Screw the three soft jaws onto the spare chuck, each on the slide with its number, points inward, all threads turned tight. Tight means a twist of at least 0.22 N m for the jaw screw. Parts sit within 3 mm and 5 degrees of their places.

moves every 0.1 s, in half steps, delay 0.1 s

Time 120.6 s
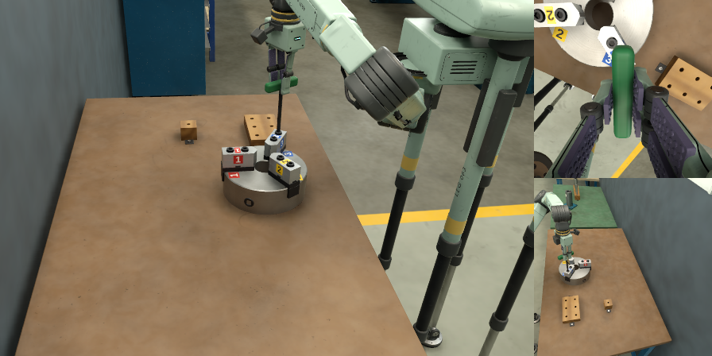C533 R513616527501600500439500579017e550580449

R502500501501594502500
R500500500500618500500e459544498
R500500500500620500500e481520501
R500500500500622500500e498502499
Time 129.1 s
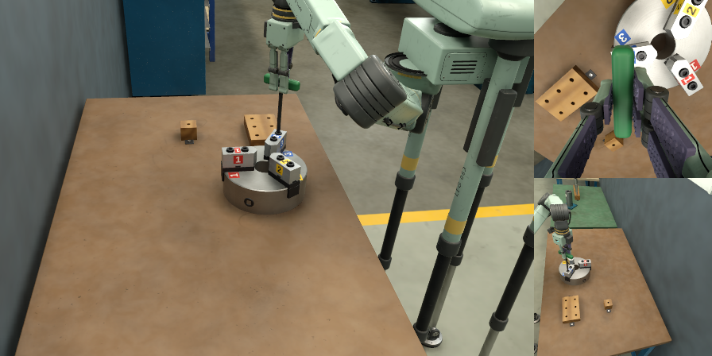C533 R513615527500600499459499409017e546584449

R500500500502382501500e522480502
R500500500500384500500e504496501
R500500500500382500500e502498501
R500498500500384500500e500500500
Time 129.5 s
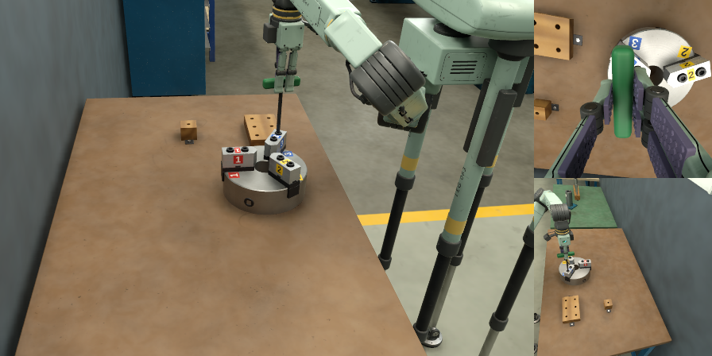C533 R513615527500600500542500409017e552578449

R500498500502384501500e501502498
R500500500502384501500e499504498
R500500500500384500500e498502499
R500500500500384500500e496504501
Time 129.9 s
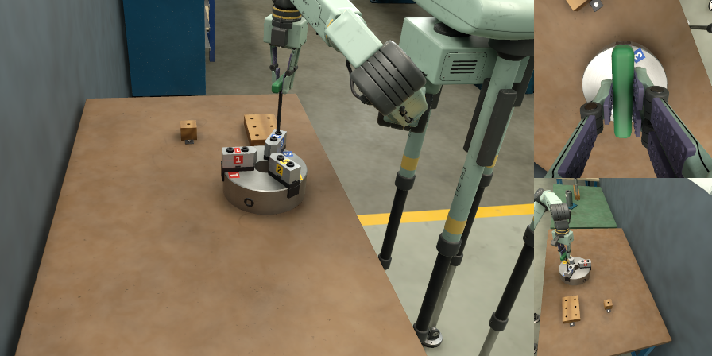C533 R513615527500600500596500471017e552578449

R500498500500382500500e498500499
R500498500500382500500e502496501
R500500500500382500500e500500500
R500500500500382500500e500500500
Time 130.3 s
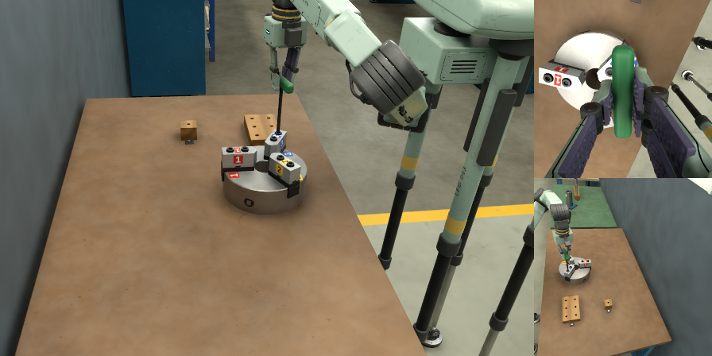C533 R513615527500600500586500552017e552578449

R500500500500382500500e496504499
R500500500500382500500e500500500
R500500500500382500500e504496501
R500498500500382500500e500500500
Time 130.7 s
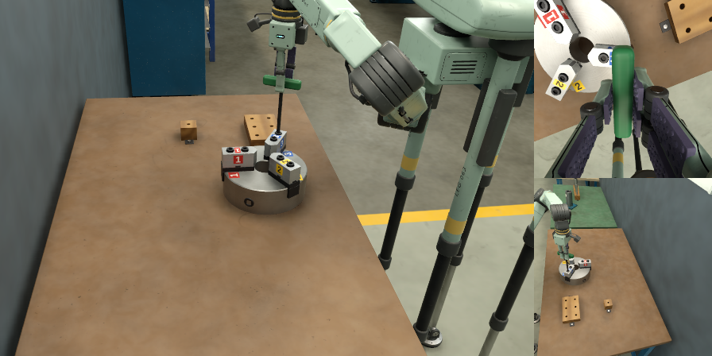C533 R513615527500600500517500598017e552578449

R500498500500384500500e500500500
R500500500500380500500e496504499
R500500500500380500500e500500500
R500500500500388500500e508492502
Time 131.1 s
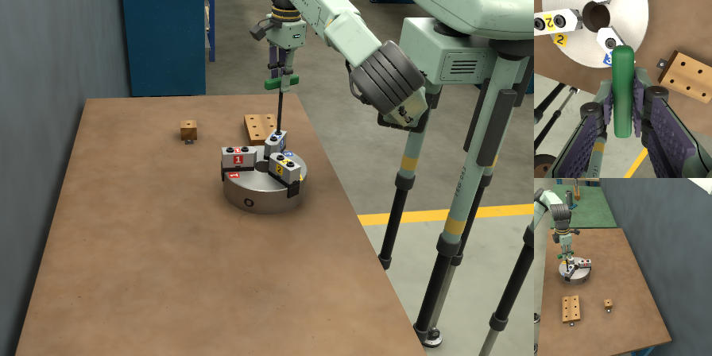C533 R513615527500600500438500578017e552578449

R500500500500414500500e510490503
R500500500500442500500
R500506500500472500500e501502498
R500512500e489514495
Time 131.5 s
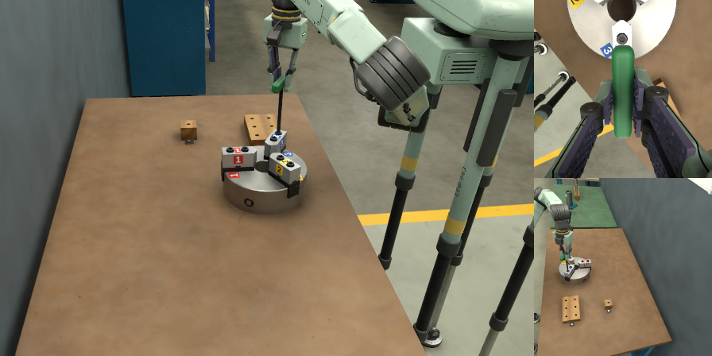C533 R513615527500600500406500534017e554576450

R500512500500498500500e489516495
hold
hold
hold
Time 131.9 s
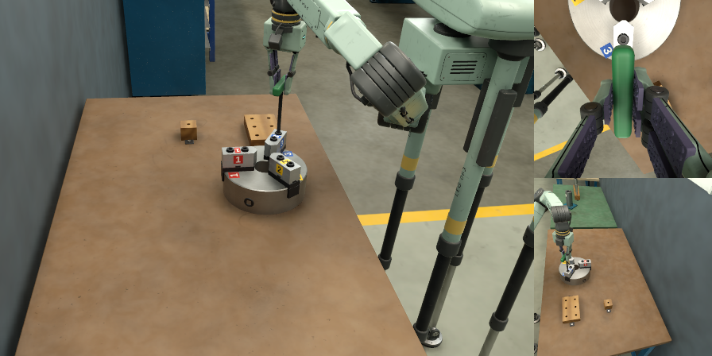C533 R513617527500600500405500532017e552578449

R500500500500550500500
R500498500500598500500
R500500500500620500500e444558498
R500500500500620500500e468532501
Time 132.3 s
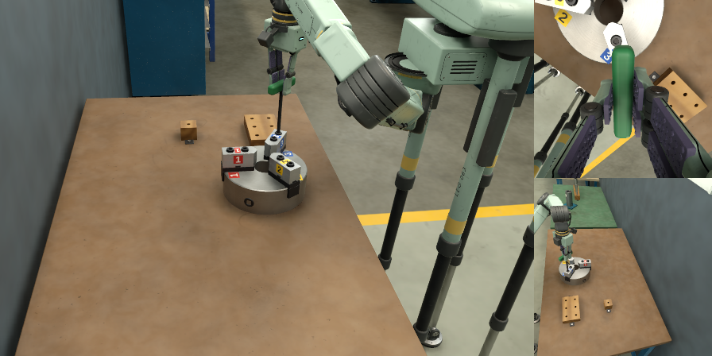C533 R513617527500600500429500570017e547584448

R500500500500622500500e492508500
R500500500500624500500e500500500
R500500500500624500500e504498499
R500500500500622500500e500500500
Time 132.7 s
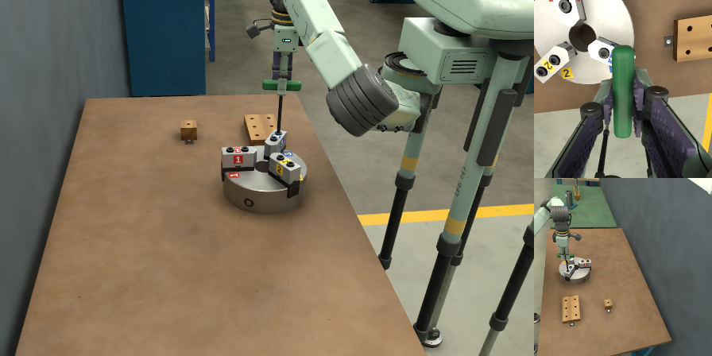C533 R513617527500600500509500600017e543588448

R500500500500622500500e502498501
R500500500500624500500e500500500
R500500500500624500500e496504501
R500500500500624500500e500500500
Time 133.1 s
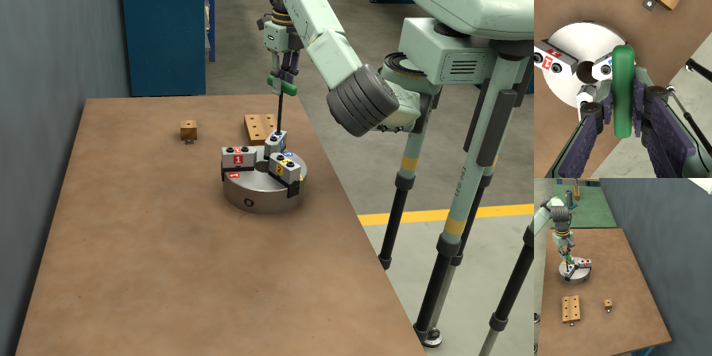C533 R513617527500600500582500557017e543588448

R500500500500624500500e500500500
R500500500499620502500e504496499
R500500500499620502500e500500500
R500500500500624500500e502496501
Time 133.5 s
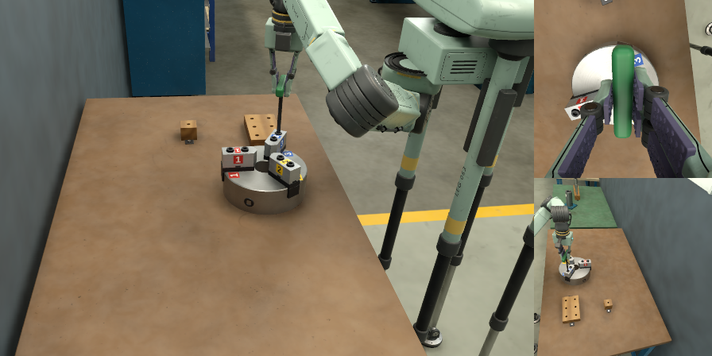C533 R513617527500600500597500474017e543588448

R498500499500626500500e500500500
R498500499500622500500e504496501
R500500500499626502500e500502500
R500500500499624502500e494506500
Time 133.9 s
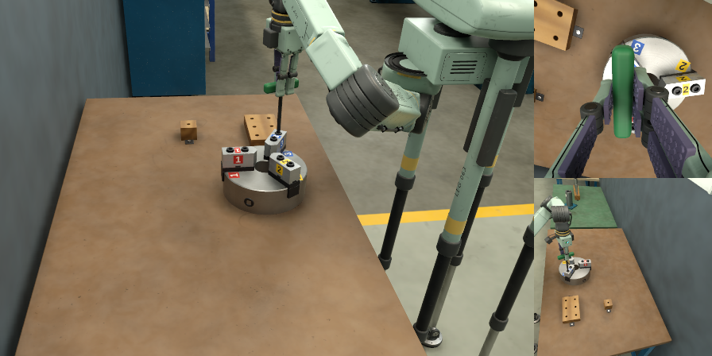C533 R513617527501600500540500408017e543588448

R500500500499622502500e498502499
R498500499499624502500e500500500
R498500499499624502500e491510502
R498498499499614502500e470532504
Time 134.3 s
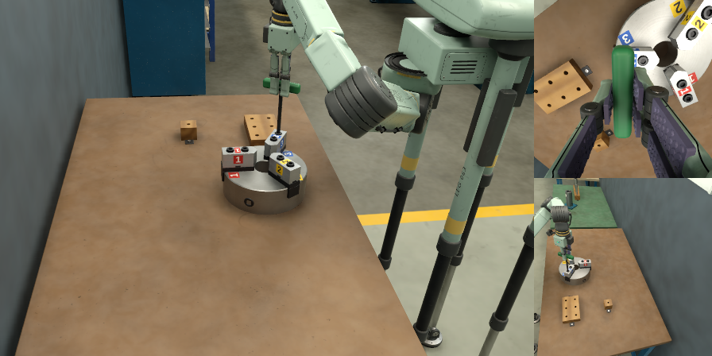C533 R513617527500600500455500411017e543589448

R499492502499566502500
R500486500500504500500
R500488500500444500500e536458498
R500494500502406501500e560440495
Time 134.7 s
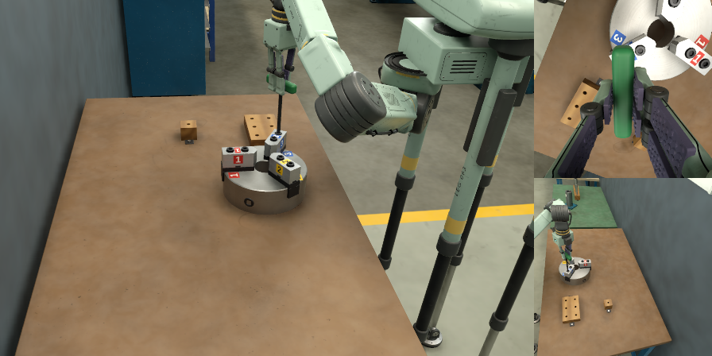C533 R513615527500600500429500429017e539592449

R500498500502388501500e559442499
R502498501502384501500e551450503
R500500500500382500500e534466504
R500500500500384500500e518482503
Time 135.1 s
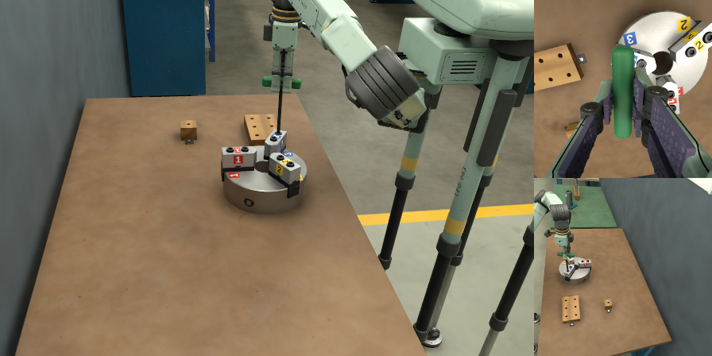C533 R513615527500600500502500400017e550580449

R500500500502384501500e502500499
R500500500502384501500e501502498
R500500500500384500500e496502499
R500500500500384500500e498500501
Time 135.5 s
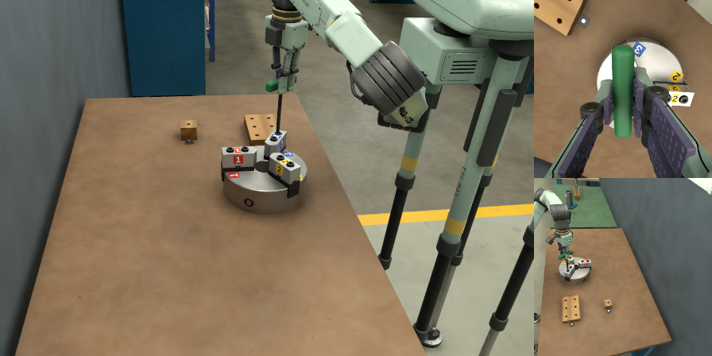C533 R513615527500600500575500434017e553578449

R500500500500382500500e500500500
R500498500500380500500e502498501
R500498500500380500500e500500500
R500500500500384500500e498502499
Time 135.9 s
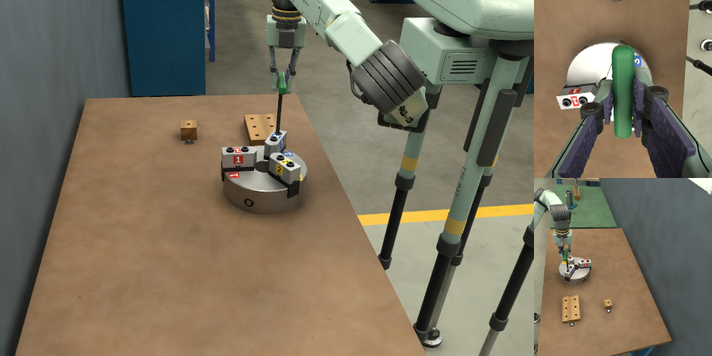C533 R513615527500600500599500513017e552578449

R500500500500382500500e498502499
R500500500500384500500e500500500
R500498500500384500500e502498499
R500498500500382500500e501500498
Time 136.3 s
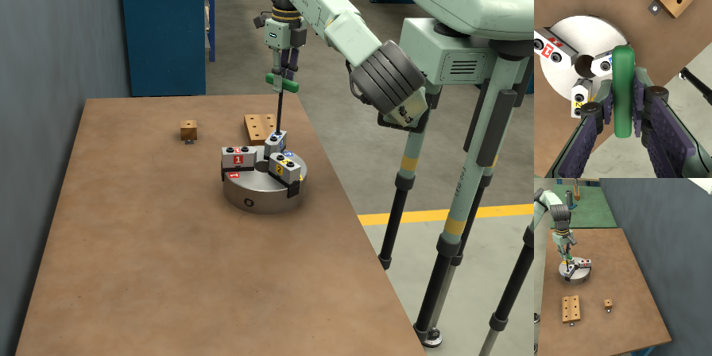C533 R513615527500600500556500583017e552578449

R500500500500382500500e500500500
R500500500500382500500e498504499
R500500500500384500500e498502499
R500498500500382500500e502498499
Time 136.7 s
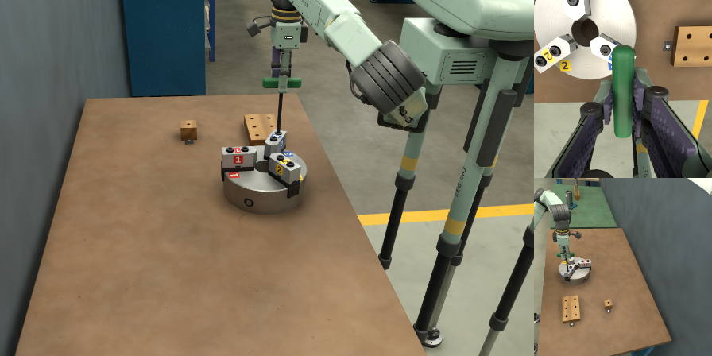C533 R513615527500600500476500597017e552578449

R500500500500380500500e500500500
R500500500500386500500e504496501
R500500500500412500500e502496501
R500500500500442500500e492506498
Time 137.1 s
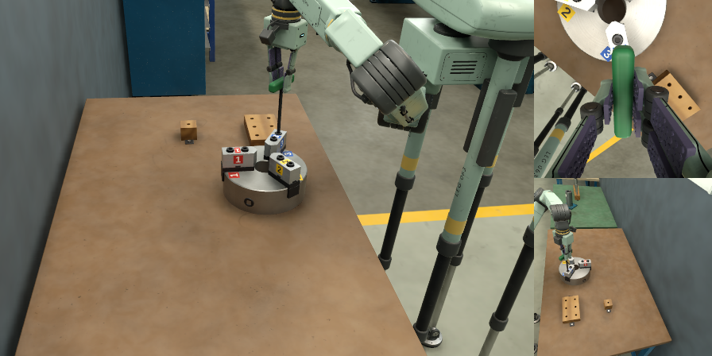C533 R513615527500600500413500549017e553578449

R500508500500474500500
R500514500500490500500e493514496
R500510500
hold
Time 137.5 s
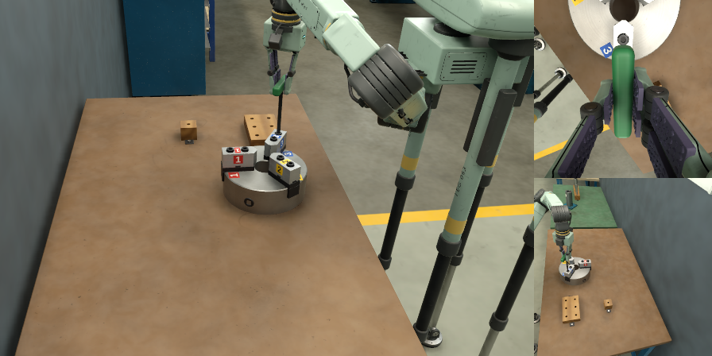C533 R513617527500600500405500532017e552579449

hold
R500500500500550500500
R500500500500598500500
R500500500500622500500e448554499
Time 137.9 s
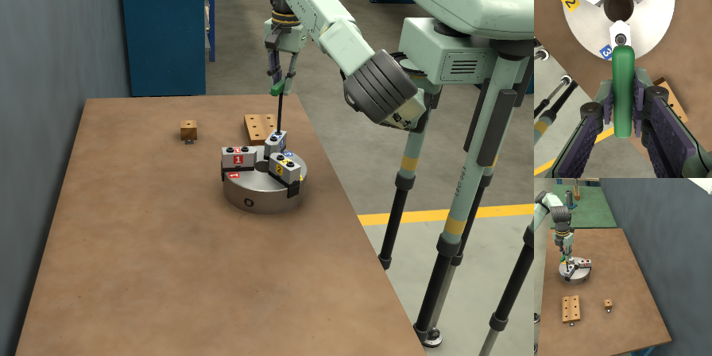C533 R513617527500600500415500553017e550581448

R500500500500622500500e477524501
R500500500500624500500e496504499
R500500500500622500500e502498499
R500500500500622500500e502498501
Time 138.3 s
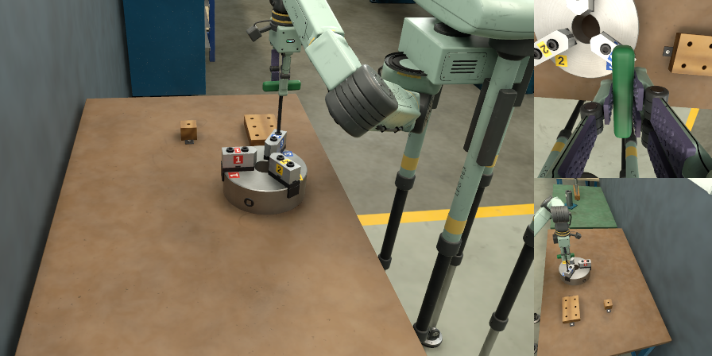C533 R513617527500600500486500599017e543588448

R500500500500622500500e502500501
R500500500500624500500e502500499
R500500500500624500500e500500500
R500500500499624502500e498502499
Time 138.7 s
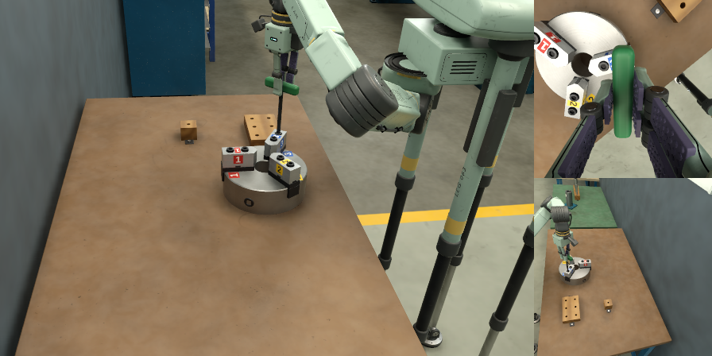C533 R513617527500600500567500574017e543588448

R500500500499624502500e501500498
R500500500499624502500e500500500
R498500499500624500500e502498499
R498500499500624500500e502498501
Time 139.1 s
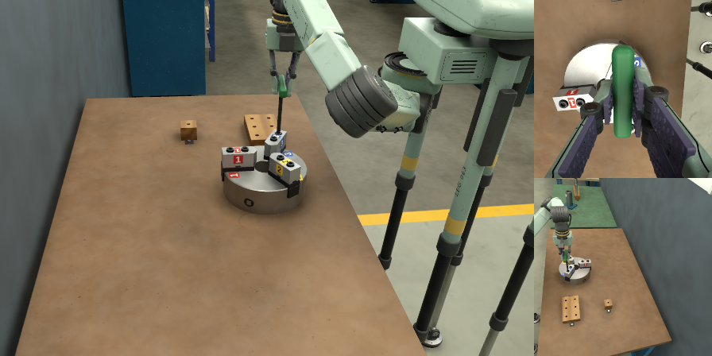C533 R513617527500600500600500494017e543589448

R498500499500622500500e504496499
R500500500499624502500e502498501
R500500500499622502500e502498499
R500500500499622502500e500500500
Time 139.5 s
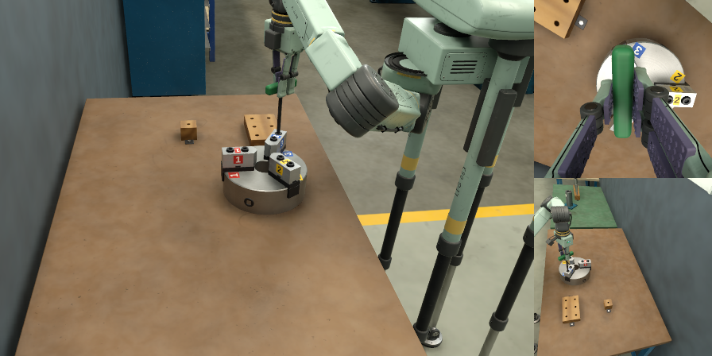C533 R513617527500600500558500419017e543588448

R498500499499622502500e502498499
R498500499499626502500e500500500
R498500499499624502500e498504501
R500500500499624502500e480522503
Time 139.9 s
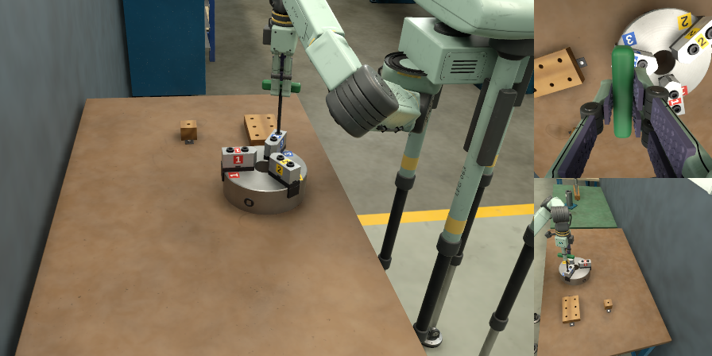C533 R513617527500600500474500404017e543588448

R500498500500612500500e472530504
R500492500500568500500
R500486500500508500500e508486502
R500486500499446502500e538452499
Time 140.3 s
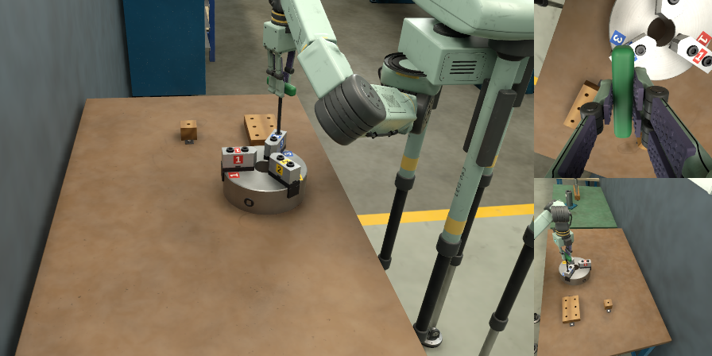C533 R513617527500600500423500436017e539593449

R500494500499404502500e561434497
R500500500502384501500
R500500500502382501500e551452503
R500500500502384501500e520480502
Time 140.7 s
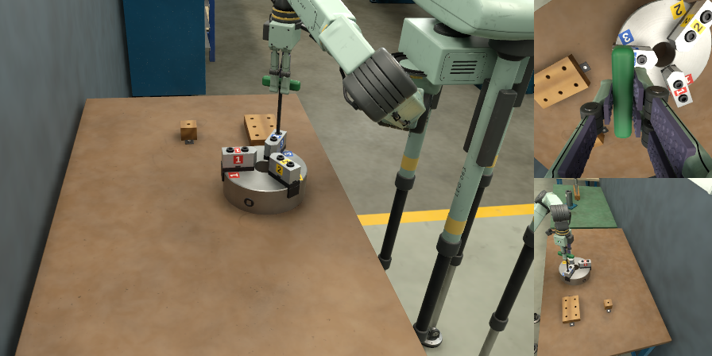C533 R513616527500600500480500402017e549581449

R500500500500382500500e504496499
R500500500500384500500e502498499
R500498500500384500500e498502499
R500498500502382501500e501502498
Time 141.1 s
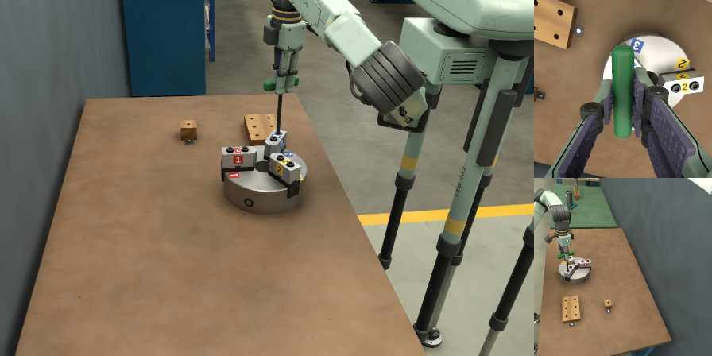C533 R513616527500600500560500420017e552578449

R500500500502384501500e499504498
R502500501500384500500e498502499
R502500501500384500500e502498501
R500500500500382500500e500500500
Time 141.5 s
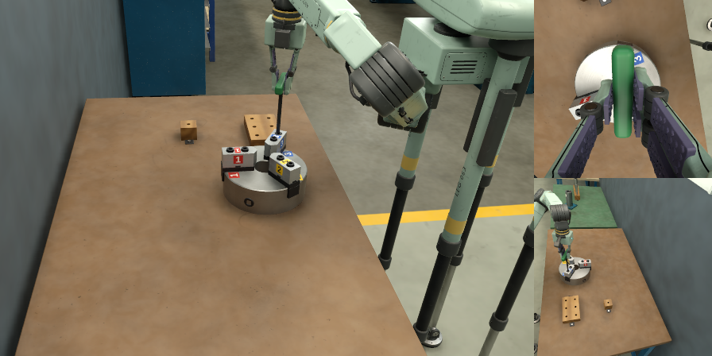C533 R513616527500600500600500491017e552578449

R500498500500384500500e500500500
R500500500500382500500e496504499
R500500500500382500500e498502499
R500500500500382500500e502496499
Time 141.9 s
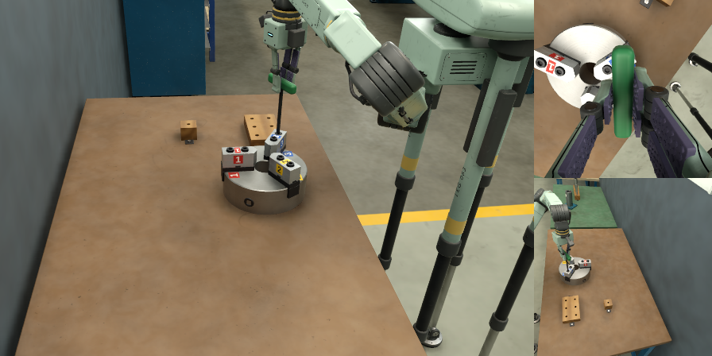C533 R513616527500600500573500568017e552578449

R500498500500382500500e500500500
R500498500500382500500e500500500
R500500500500384500500e496504499
R500500500500382500500e500500500
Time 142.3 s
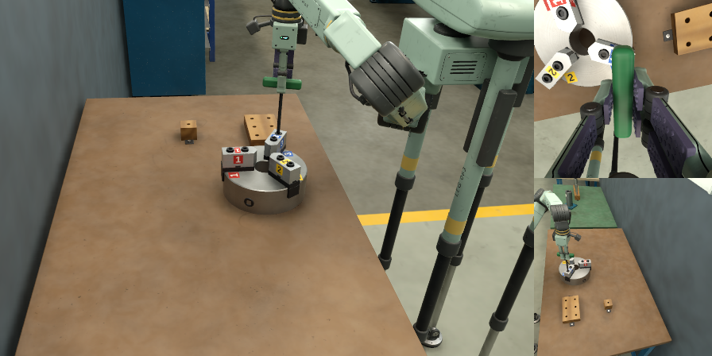C533 R513615527500600500498500600017e552578449

R500500500500382500500e504496501
R498500499500380500500e502498501
R500498500500388500500e502498501
R500500500500412500500e504496501
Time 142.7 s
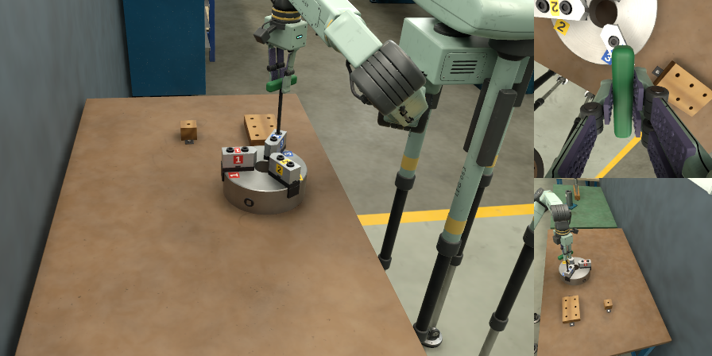C533 R513616527500600500424500564017e552578449

R500500500500444500500
R500506500500472500500
R500512500
R500510500
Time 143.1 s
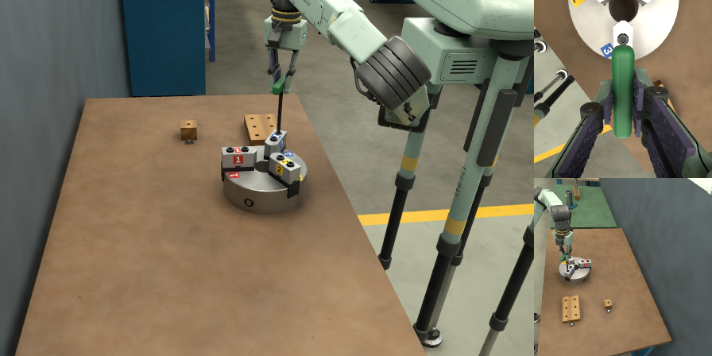C533 R513616527500600500406500533017e554576450

hold
R500500500499500502500
hold
R500500500500508500500
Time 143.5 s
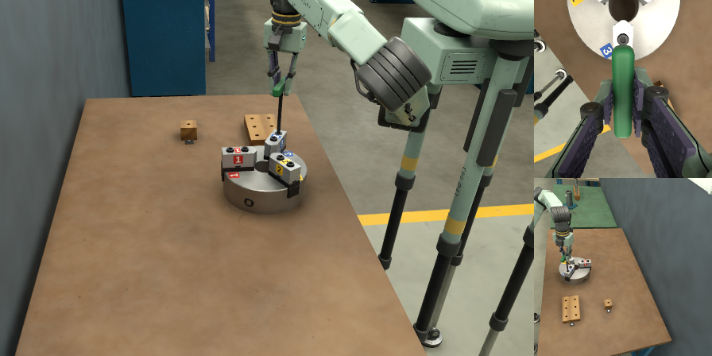C533 R513617527500600500406500533017e554576449

R500500500500548500500e466534494
R500500500500590500500
R500500500500616500500
R500500500500618500500e454550499
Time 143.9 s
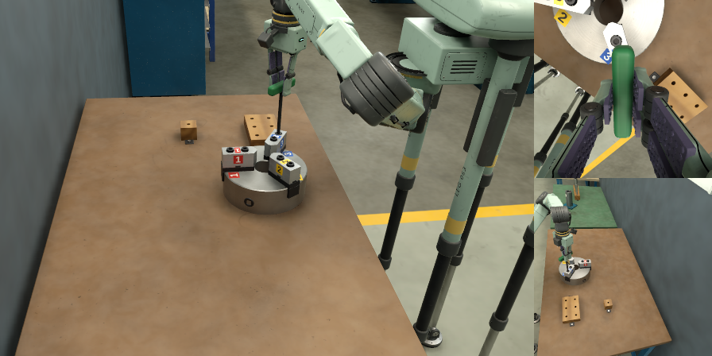C533 R513617527500600500428500570017e548583448

R499500502500618500500e484518499
R500500500500618500500e500500500
R500500500500618500500e502500499
R500500500500622500500e501502498
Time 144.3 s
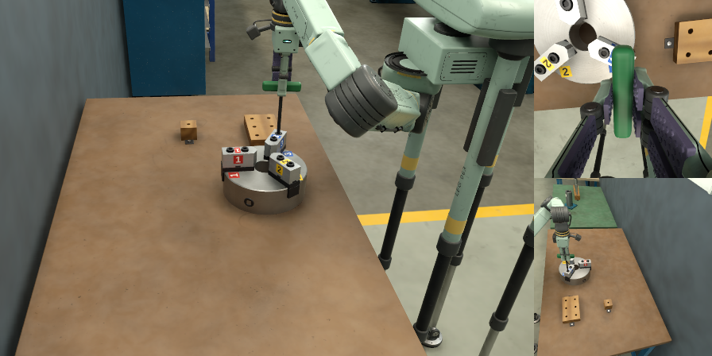C533 R513617527500600500505500600017e543588448

R500500500500620500500e502500499
R500500500500620500500e502500499
R500500500500618500500e500500500
R500500500500620500500e502498501
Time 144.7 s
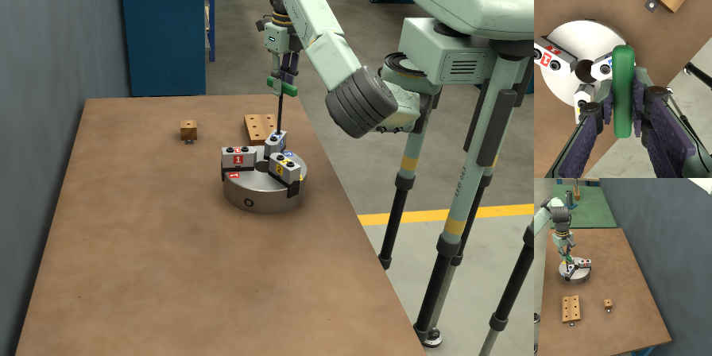C533 R513617527500600500579500561017e543589448

R500500500500618500500e502498499
R500500500500620500500e504496499
R498500499500622500500e502498499
R498500499499618502500e500502500
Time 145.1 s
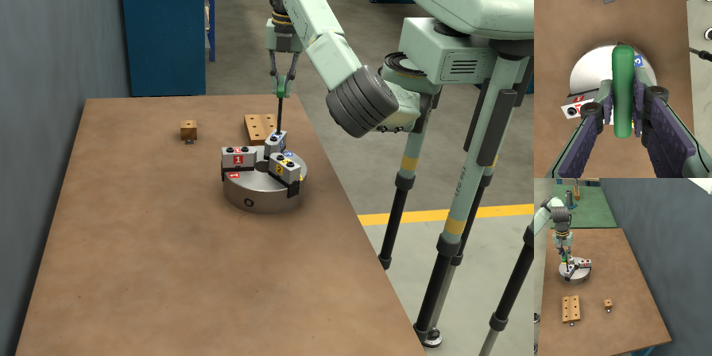C533 R513618527500600500598500480017e543588448

R500500500499622502500e502498499
R500500500499620502500e504496499
R500500500500622500500e500500500
R498500499500620500500e502498501
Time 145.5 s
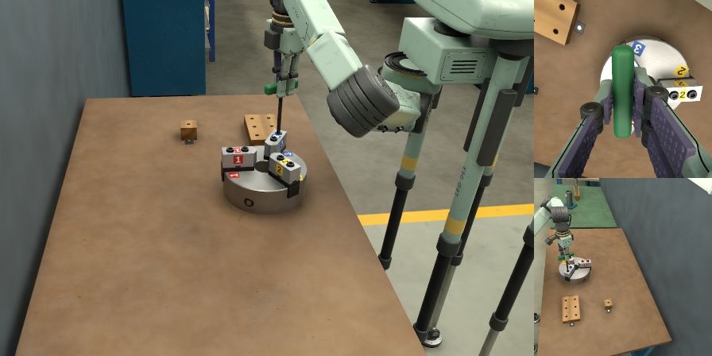C533 R513618527500600500549500413017e544588448

R498500499499622502500e500500500
R498500499499614502500e494508500
R500500500499586502500e496504501
R500500500499558502500e502496501
